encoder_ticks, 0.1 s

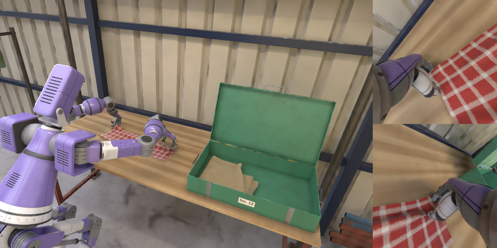R joints 112 43 -76 69 48 -89 74, 653 -354 27, -17 1 -99, 63 -77 -12, 31, tips 15 24 124, 21 70 125, 4 70 125, -13 70 122. L joints 116 16 -75 46 63 -78 22, 698 139 27, -32 14 -94, -94 8 34, 31, tips 15 -24 124, 21 -70 125, 4 -69 125, -12 -68 121. Torso joints 264. Base. Camera -525 -976 947, 81 34 -48, 41 -91 4
3323,2535,1184,2838,2594,1038,2885,31,15,24,124,21,70,125,4,70,125,-13,70,122,3369,2225,1194,2567,2763,1163,2294,31,15,-24,124,21,-70,125,4,-69,125,-12,-68,121,264,0,0,2048

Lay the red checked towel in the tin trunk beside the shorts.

3323,2535,1184,2838,2594,1038,2885,32,15,24,124,21,70,125,4,70,125,-12,71,122,3369,2225,1194,2567,2763,1163,2294,32,15,-24,124,21,-69,125,4,-70,126,-12,-70,121,264,0,0,2048
